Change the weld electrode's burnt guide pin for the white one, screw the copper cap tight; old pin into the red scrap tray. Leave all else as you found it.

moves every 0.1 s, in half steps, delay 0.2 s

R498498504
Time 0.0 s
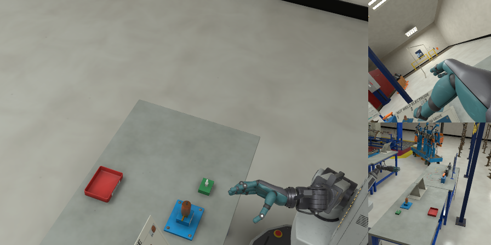C544 R569775446420520443440481577093t515490622i521603619m504605623r487605619l472601598e638789470

hold
Ri501500500r500493502l500498501
Ri502500500m501500500r500464501l501481507
Rm502500500r501442485l504457503
Rm502500500r503439464l509440482
Ri501500500r504462462l509452467
Rr503484472l507474470
Rr501497490l503493484
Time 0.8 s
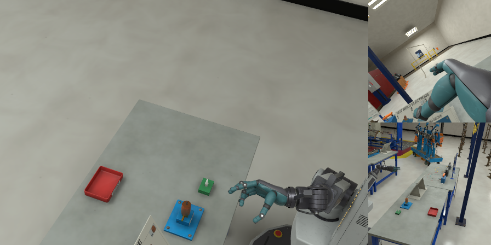C544 R569775446420520443440481577093t515490622i523603619m506605623r488547607l475558602e638789470

Rr500499495
R500498502r500499497l501500498
R500490502e502492496
R498480504e500480500
R498470504e500472498
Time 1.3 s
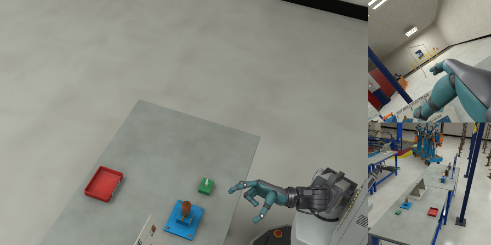C544 R569775446420520443440481577093t515490622i524603619m506605623r491532580l482533572e638789470

R498464504e500464498
R498456504r500500499e500456498
R498446504e500448498
R500444504e500446498
R500448502e500450498
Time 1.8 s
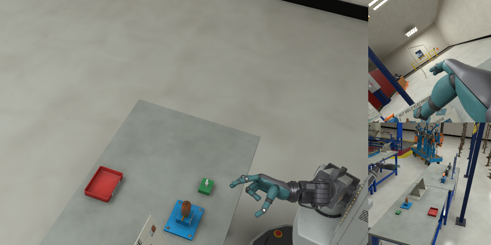C544 R569766446420520443440481577093t515490622i524603619m506605623r491531579l482533571e638780470

R498454502e500454498
R498456504e500456498
R498456504e502456500
R498454504e500456498
R498454504e500456498
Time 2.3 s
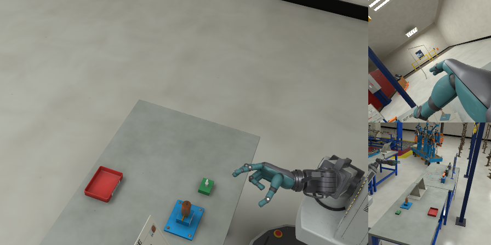C544 R569753446420520443440481577093t515490622i524603619m506605623r491532579l482533571e638767470

R500454504e502456498
R500458504e502460498
R498462504e500462498
R498460504e500460498
R498456504e500456498
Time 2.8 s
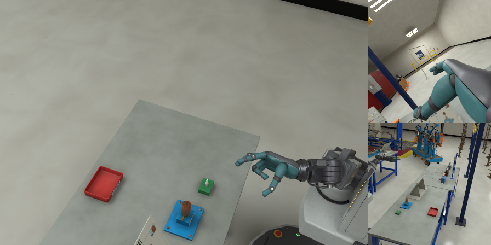C544 R569741446420520443440481577093t515490622i524603619m506605623r491532579l482533571e638755470

R498452504e500454498
R498454504e500456498
R498462504e502462498
R498462504e502462498
R498458504e502458498
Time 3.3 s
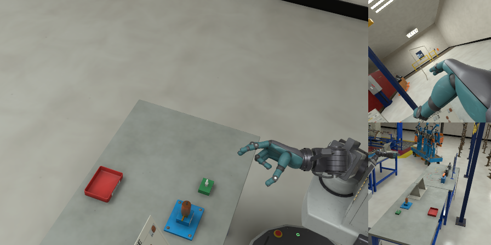C544 R569729446420520443440481577093t515490622i524603619m506605623r491532579l482533571e638744470

R500454504e502456498
R500456504e502458498
R498460504e500462498
R498468504e500468498
R498476504e502474500
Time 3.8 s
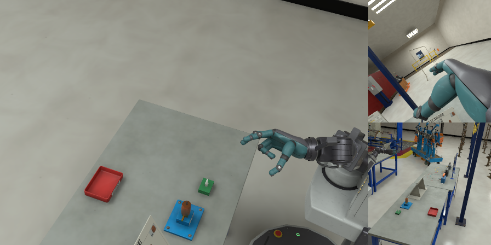C544 R569718446420520443440481577093t515490622i524603619m506605623r491532579l482533571e638733470

R498486504
hold
hold
hold
hold
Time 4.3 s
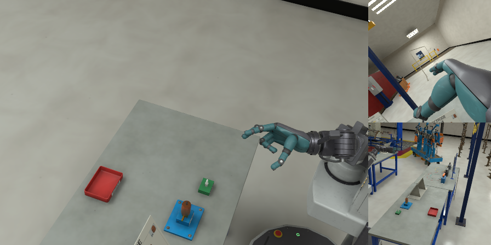C544 R569713446420520443440481577093t515490622i524603619m506605623r491532579l482533571e638727470

hold
R496494504498500502500
R492486505497500506500
R487472507491500515500
R481456508488500523500
R476444506485500531500
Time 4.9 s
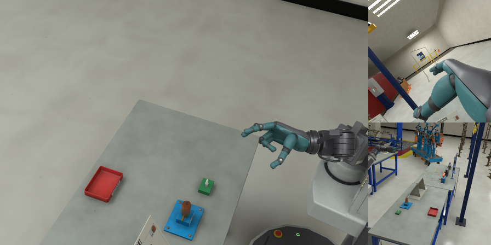C544 R568711446420516443440480578093t515490622i524603619m506605623r491532579l482533571e637727470

R476432502481496540500
R478426496482488546500
R481426488484480548500
R484434477490472547500
R489448465496464543500
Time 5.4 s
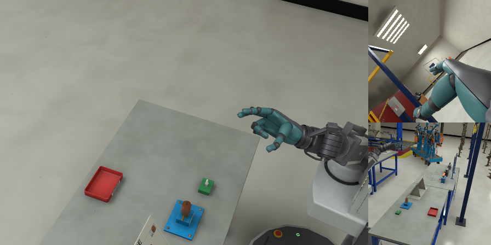C544 R563693445424481438444472578093t515490622i524603619m506605623r491532579l482533571e630728470

R488470451505454536500
R483500439514446523500
R472536436525444506500
R459574441533444487500
R446610455539450468500
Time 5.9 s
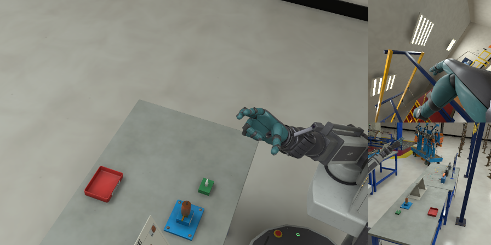C544 R560685430462466414429452550093t515490622i524603619m506605623r491532579l482533571e615731473

R428646476543460446500
R416668505546474430500
R411682538547492418500
R414688572546510412500
R423682601542526410500
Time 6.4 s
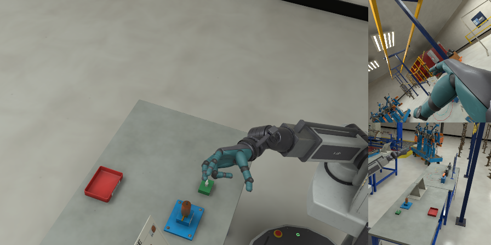C544 R544722422493508401402481506093t515490622i524603619m506605623r491532579l482533571e596737481

R433670624538540412500
R448652639537550418500
R463630646534556427500
R479608644530560435500
R490586633527558447500
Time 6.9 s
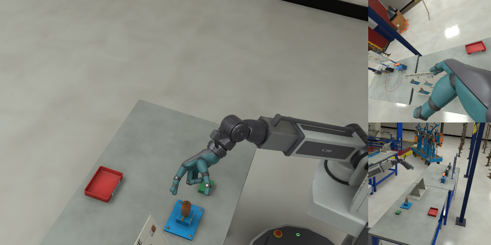C544 R526769453486547413423551540093t515490622i524603619m506605623r491532579l482533571e580743494

R498564615524550458500
R504548594521542468500
R504532570516532477500
R504518544511520485500
R502506520505510493500
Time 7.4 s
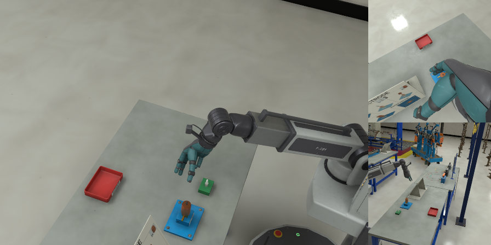C544 R525790485474571434476561576093t515490622i524603619m506605623r491532579l482533571e571747503

hold
hold
hold
hold
hold
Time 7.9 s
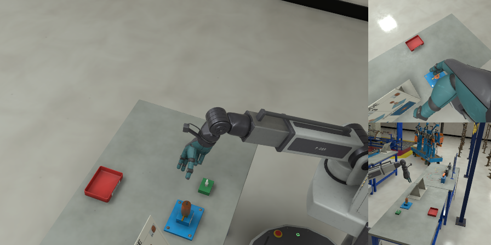C544 R525791489473574439484559579093t515490622i524603619m506605623r491532579l482533571e570747504

hold
R498498504
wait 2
R498502504
R501518508505504493500t500504500i500497501m500496500
R501538514511506489500t500507500i500494502m500493500
R503556516517510484500t500510500i500491503m500490500
R506566520522512480500t500511500i500492502m500489500
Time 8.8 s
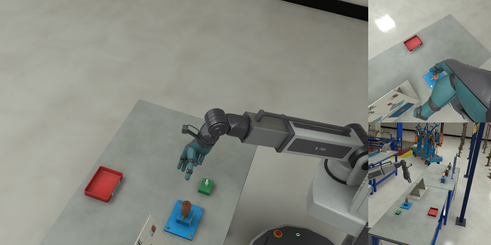C544 R525794490474577441487557581093t515492622i524602620m506603623r491532579l482533571e569748503

R508568521524514480500t500511500i500491502m500489500
R510566523524514480500t500511500i500491501m500489500
R512564523526514480500t500508500i500491501m500495500
R512562521528514481500t500501500m500495500
R514560521529512483500t500499500i500497500
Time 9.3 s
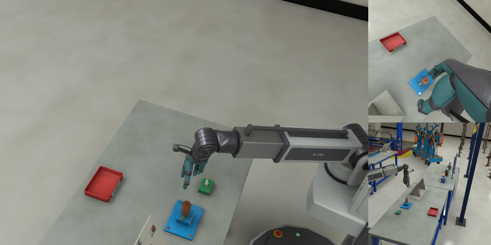C544 R528812496483591461506540591063t515508622i524588623m506586623r491532579l482533571e563760497

R516558521529514483500t500499500
R516556521529514483500t500503500
R516556519527512486500t500504500i500498500m500498500r500500499
R514558517523510488500t500511499i499494500m500494499r500499496l501499497
R509560513519508492500t500501500i500501500m500501500r500500499l501500500
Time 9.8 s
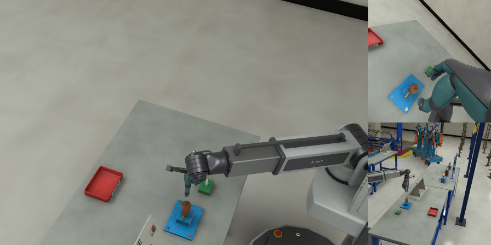C544 R533829502495599488522513597057t515511622i524583623m506583623r491532579l482533571e557776489

R505552508512504495500i500502500m500502500l500500501
R502538504504502498500
R500520504
R500506504500500500500
hold
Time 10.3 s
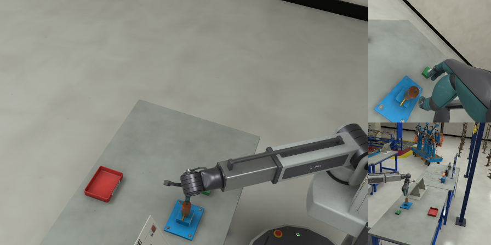C544 R535842504500600500527500596055t515513622i524583623m506583623r491532578l482532570e555791485

hold
hold
R496512502500510500500t500502500i500499500m500498500
R492526503500520500500t500504500m500499500
R490538501500526500500t501514498i500494500m500494499r500499497l501500498
R490546501500532500500t500502500i500498500m500498500r500499500l501500500
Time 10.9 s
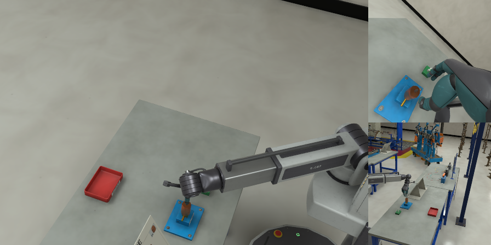C544 R535844504500600500532500595054t515513622i524582623m506582623r491532578l482532570e554792485

R492550501500532500500t500501500i500498500m500498500r500500499
R494550503498526500500t500509498i499494500m500493499r500499497l501500498
R498544502498520498500t500497500i500499500m501500500r500501500l500500501
R500534502498516498500i500501500r500500501
R500518502m500504501
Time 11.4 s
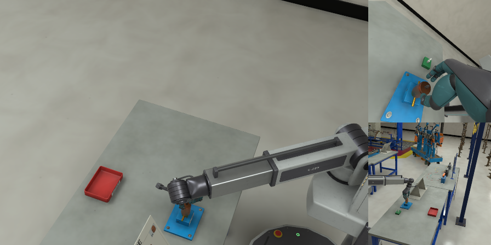C544 R533857504500600500555500583037t516524621i523576623m506576622r491531577l482532569e545803486

R498504502500502500500
hold
R500500502t500504500i500496500m500496500
Rt500508500i500493500m500493500
Rt500511500i500490500m500490500
Rt500510500i500491500m500489500
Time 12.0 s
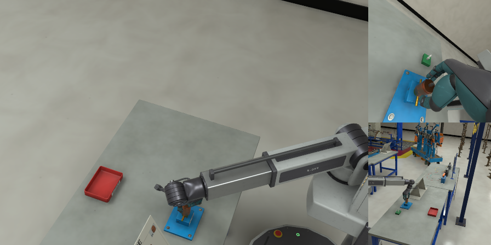C544 R533860504500600500560500580046t515517622i523578623m506578623r491531579l482532570e543807487

Rt500502500i500493500m500495500
Rt501508498i499494499m500496498r500500499l501500500
Rt503527489i498485496m499487494r500499496l501500497
R498500502t505543478i497476493m499478490l502499496
Rt506545475i497474491m499476489r500499496
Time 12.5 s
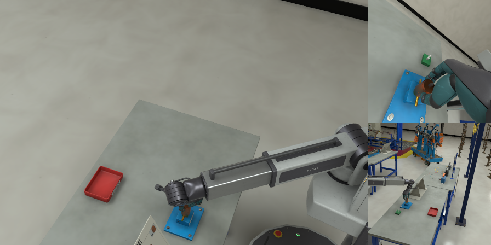C544 R533860504500600500560500580032t515523622i524570624m506570624r491531579l482532570e543807487

Rt507545474i496471490m499474488r500499496l502499496
Rr500499496l501499496
Rt507545474r500499496l501499496
Rt509544475i501471491m506478490r500499496l501500496
R504498500500492500500t509543477i502473492m507479491r500499496l501500497
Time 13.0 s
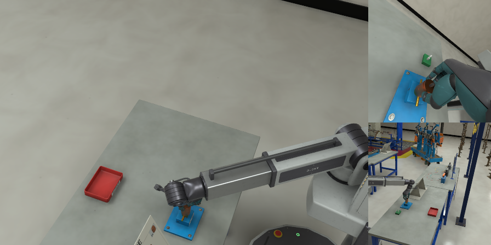C544 R532860504500600500559500581027t513526622i520569623m499567622r492530573l483530564e543807487

R504498500500474500500t507541479i499474493m506479491r500499496
R500498502500450500500t504538481i493478493m503480491r500499496l500500498
R498500504498424500500t501535484i494478494m502482493r500499496
R496500504498404500500t497532486i496479494m503485494r500500496l500501499
R496498502500392502500t494530488i497480495m503487495l500501499
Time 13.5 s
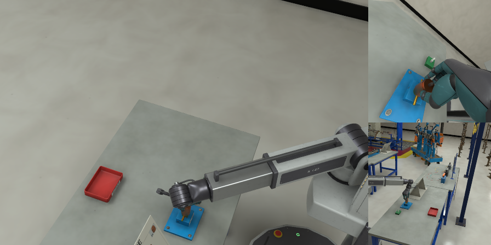C544 R533860503500600500542500591027t520526622i525569623m503567622r492528568l484530559e548807485

R496500502500388502500t493528489i497481495m503488495
R500500502500388502500t498527489i497484496r500501497
R502500504500390502500t501527490i497485496
R502500504500390500500t504529488
R502500504498392500500t505534485i496482495m500483493
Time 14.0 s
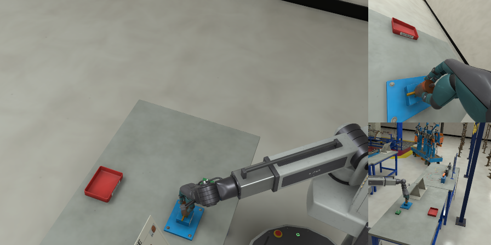C544 R533860504501600500448500586028t512525622i525567623m506569623r492528565l483531557e573806491

R500500504498394500500t506537483i496480494m500480492
R501500506498398502500t506540481i495478493m499479491
R501500506496402500500t506540480
R499500506498402498500
R499500506498398498500t505539481m501479491
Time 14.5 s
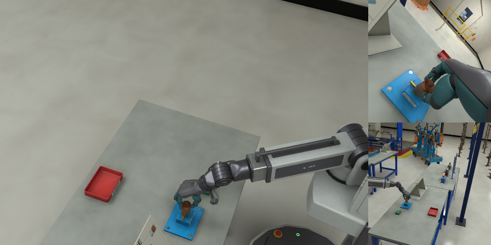C544 R533860503501600501400500503028t514525622i525567623m506569623r492529564l483531557e585806511

R498500504496394498500
R498500504496390498500t503538482
R498500504498388498500t502537482m501481492
R496500504498388498500
R496500504498390496500t502536483i497478493
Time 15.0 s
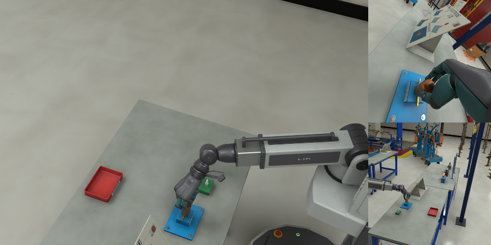C544 R533860504500600501441501419028t516525622i524568623m504568623r492529564l483531557e571806528

R496500502500390496500
R496500502500390496500
R498500502500394496500i497477493
R498500502500404496500t501528489i497483496m501486495
R498500502500424496500t500509498i499495499m501496499r500500499
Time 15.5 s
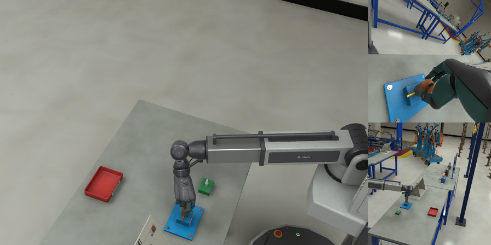C544 R533860504499600500539501408028t516525622i524568623m504568623r492529564l483531557e544806529

R498500502502452498500t500499500i499501500m500501500r500500501
R498500502502494498500r499500500
R498500502500534498500t500499500i499500500r500500499
R500500502500568498500i499500500m500500499r500500499
R500498502500590500500t500497500i499502500m500503500
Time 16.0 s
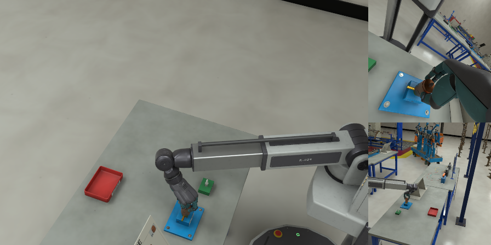C544 R533860504499600500581500441032t516523622i525571623m504571623r492529565l483531557e533807520

R500498502500602500500t500493500i499506500m500507500r500500503l500500502
R500498504498608500500t500492499i500508499m501509500l500500509
R500498502498612500500t499496500i500505500m501505500r499501509l500500506
R502498502498612502500t499500500i500501500m502501500l500501509
R502500502498610502500
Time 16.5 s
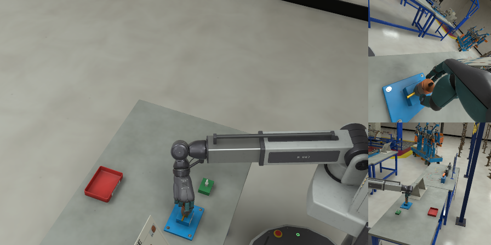C544 R533860504501600501512501401044t516517622i524577623m505577623r492529567l483531559e550806531

R502500502500610502500m501499500r500501503l500501506
R500498502500610502500r500501503l500501502
R502498502500610502500l500501502
R502498502500606502500l500501502
R500498500500602502500
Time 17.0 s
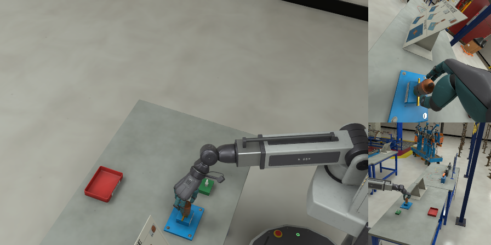C544 R533860504501600500421501439046t515517622i524578623m507578623r492531576l482531569e576806525

R498498498502602502500
R498500500502604502500
R498500502502608502500
R498500502502610500500
R498498502504612500500
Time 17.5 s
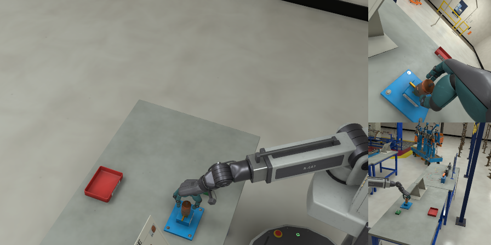C544 R533860504501600499405501531046t515517622i524578623m507578623r492531578l482532570e584806506

R498498502504612498500i500498500m500499500
R498498502502612498500t500504500i500494500m500495500
R498500502502612498500t500507500i500494500
R500500502502608498500t500509500i500493500m500495500
R498500502502602496500t500504500i500495500m500495500
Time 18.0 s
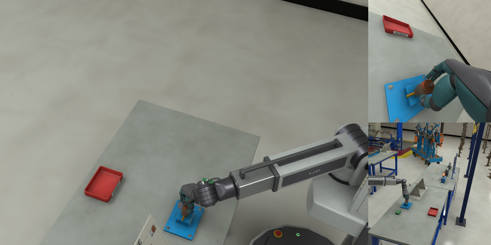C544 R533860504499600499477501597043t515518622i524575623m507577623r492531578l482532570e566806487

R498498502500582496500t500499500i500498500m500498500
R498498502500556498500t502514496i499491498m499494498r500500498l501500499
R500498502500518498500t504531488i498483496m499485494r500499496l501499497
R500500502500480498500t505537483i497478494m499480492l502499496
R502498502500442498500t504531487i497482495m500484494r500499496l502499496
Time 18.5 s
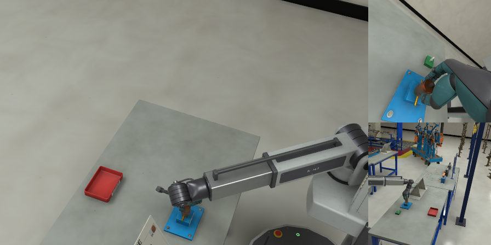C544 R533860504499600500555501584032t515523622i524570623m506572623r492531578l482532570e545807487

R502498502500416498500t503532486i497481495m500483494r500499496l502500496
R502498502500400500500t502530487i498482495m499485494r500499496l501499496
R500498502500392500500t501526489i498485496m499487495r500499496l501499496
R500498504500388502500t501522492i498487497m500489496r500499496l500499496
R502498504500388502500t500520493i498489497m500491497r500499496
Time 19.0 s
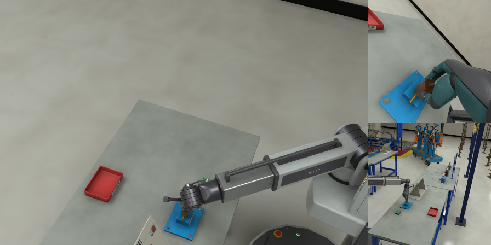C544 R533860504500600499503501600029t516525621i524569623m506570622r492529572l484531563e559806485

R502498504500388502500t501520494i499489498r500499496l500500498
R500498504500388502500t500520494r500499496l500501498
R502498504500390502500t500522493i499488498m500490497
R502498504500394502500r500500497
R501498506498396502500
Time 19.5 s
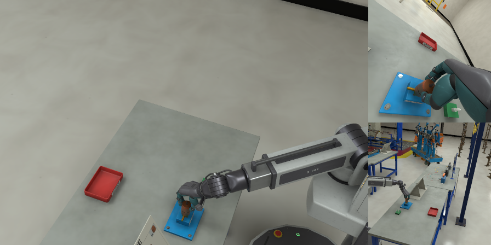C544 R533860503501600500415501553030t515524621i524569623m506570622r492528567l483530558e581806500

R499500506498398500500t500520493
R499500506498398500500t500519494i498488497m500490497r500501498
R499500506498392500500
R497500506498388500500t500518494i498489497m500491497l501500500
R496500504498388500500
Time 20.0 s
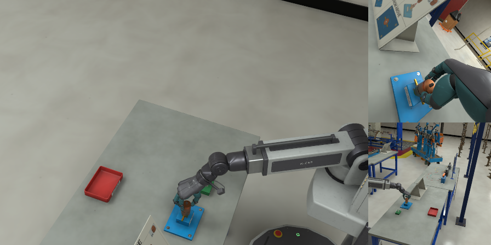C544 R533860503501600501408501461030t515525621i525569623m506571623r492528565l483531557e581806520

R496498504498390500500t500522492i498487497m499489496
R496498504498388498500t501527490i497485496m499487495
R496500504498388498500t501530488i497483496m499485495
R496500504498388498500t501531488
R496498502500392498500t501531487
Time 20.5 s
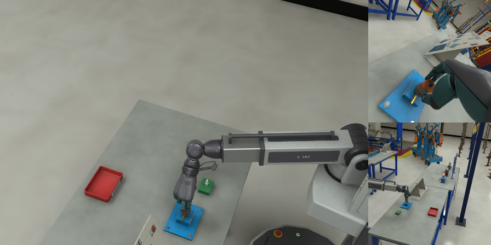C544 R533860504499600501486501401030t515525621i524569623m506570622r493529564l483531556e558806531

R494498503500396498500t501529488
R496498500500410498500t500515495i499491498m500493497
R496498500500434498500t500499500i500499500m500499500r500500501
R496498500500460498500i500501500m500501500r500500501
R498498500500482498500t499499500r500500499
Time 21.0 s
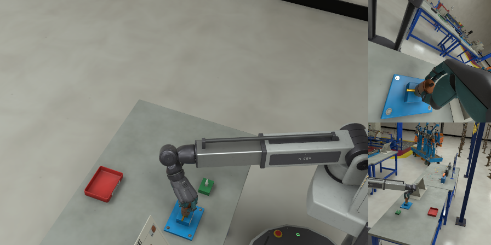C544 R533860504499600500573500432030t515525621i524569623m506570623r493529564l483531556e535806522

Rm500501500r500500499
Rt499499500i499500500
Rt499496500i499504500m500504500r500500501l500500501
Rt499494500i500507500m500506500r499501506l499500506
R500500502500506500500m500504500l500499507
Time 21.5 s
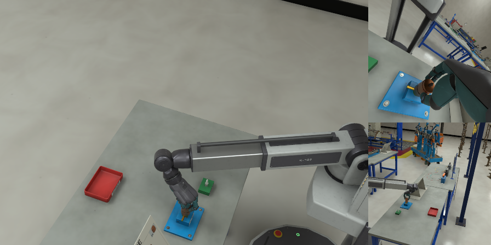C544 R533860504500600499584500446035t516522622i524571623m506572623r493529565l484531557e532807518

R500500502500524500500t500498500i500503500l499501508
R500500504500546500500r500501503
R500500504500572500500r500501503l500501503
R500500504500594500500m501501500r499501503l500501502
R500498502500604502500r499501503l500501502
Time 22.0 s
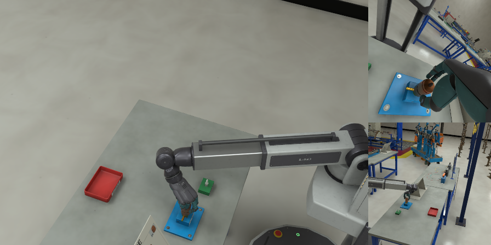C544 R533860504500600500573500432046t515517622i524578623m506577623r492530572l482531565e535807522

R500498502498608502500r499501503l500501502
R500498502498612502500r500501503l500501502
R500500504498612502500l500501502
R502500504500610502500r500500501l500500503
R502500502500610502500
